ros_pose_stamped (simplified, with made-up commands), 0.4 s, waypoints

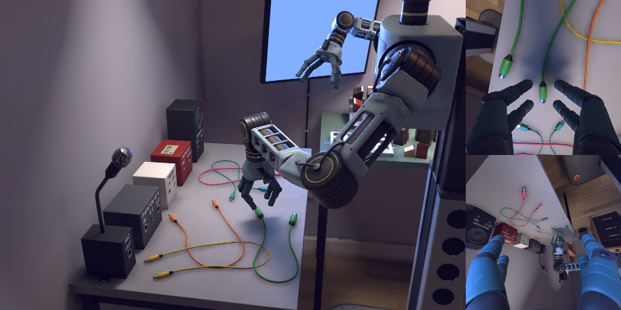R 292 -322 295, 31 60 -74, -89 46 0, 112, tips 19 -66 131, 19 66 131, -19 66 131, -19 -66 131. L 403 130 70, -5 -8 -100, 89 45 -8, 31, tips 19 24 131, 19 -24 131, -19 -24 131, -19 24 131. Base. Camera 200 1254 717, 22 -89 -41, -97 -23 -2
right_pose: {position: {x: 0.2922, y: -0.3217, z: 0.2951}, orientation: {x: -0.485, y: 0.797, z: 0.186, w: 0.307}}
right_gripper: {position: 0.1117}
right_thumb: {thumb_x: 0.0186, thumb_y: -0.0659, thumb_z: 0.1311}
right_index: {index_x: 0.0186, index_y: 0.0657, index_z: 0.1312}
right_middle: {middle_x: -0.0186, middle_y: 0.0658, middle_z: 0.1312}
right_ring: {ring_x: -0.0186, ring_y: -0.0658, ring_z: 0.1312}
left_pose: {position: {x: 0.4032, y: 0.1302, z: 0.0705}, orientation: {x: 0.523, y: 0.851, z: -0.047, w: 0.001}}
left_gripper: {position: 0.0312}
left_thumb: {thumb_x: 0.0186, thumb_y: 0.0238, thumb_z: 0.1311}
left_index: {index_x: 0.0186, index_y: -0.0237, index_z: 0.1313}
left_middle: {middle_x: -0.0186, middle_y: -0.0237, middle_z: 0.1313}
left_ring: {ring_x: -0.0186, ring_y: 0.0237, ring_z: 0.1313}
base: {forward: 0.0000, left: 0.0000, turn_left: 0.000}

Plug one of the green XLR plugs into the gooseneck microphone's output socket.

right_pose: {position: {x: 0.2920, y: -0.3216, z: 0.2953}, orientation: {x: -0.486, y: 0.797, z: 0.186, w: 0.307}}
right_thumb: {thumb_x: 0.0186, thumb_y: -0.0658, thumb_z: 0.1312}
right_middle: {middle_x: -0.0186, middle_y: 0.0657, middle_z: 0.1312}
right_ring: {ring_x: -0.0186, ring_y: -0.0657, ring_z: 0.1312}
left_pose: {position: {x: 0.4044, y: 0.1203, z: 0.0640}, orientation: {x: 0.521, y: 0.853, z: 0.001, w: 0.001}}
left_gripper: {position: 0.0317}
left_thumb: {thumb_x: 0.0186, thumb_y: 0.0236, thumb_z: 0.1311}
left_index: {index_x: 0.0186, index_y: -0.0240, index_z: 0.1314}
left_middle: {middle_x: -0.0186, middle_y: -0.0240, middle_z: 0.1314}
left_ring: {ring_x: -0.0186, ring_y: 0.0241, ring_z: 0.1314}
